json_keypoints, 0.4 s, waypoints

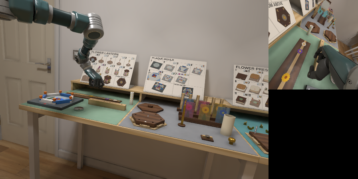R 589 -261 95, 14 4 -99, -8 -100 -5, 18, tips 17 23 106, 17 69 108, 6 43 74, -10 40 66, -22 39 59. Base. Camera -366 -767 334, 95 23 -20, 26 -96 10
{"arm": {"points": [571.9, -266.4, 213.4, 590.2, -242.4, 95.7, 587.3, -280.1, 93.7], "thumb": [17.1, 23.5, 106.1], "index": [17.3, 69.5, 107.8], "middle": [6.4, 43.2, 73.9], "ring": [-9.6, 39.9, 65.9], "little": [-21.7, 39.2, 59.2]}, "base": [0.0, 0.0, 0.000]}

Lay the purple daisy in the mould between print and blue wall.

{"arm": {"points": [618.7, -319.9, 173.8, 643.9, -300.5, 56.6, 643.4, -338.5, 56.3], "index": [17.3, 69.0, 107.8], "middle": [6.4, 43.2, 74.0], "ring": [-9.6, 39.9, 65.5], "little": [-21.5, 39.2, 59.1]}, "base": [0.1, -0.2, 0.000]}
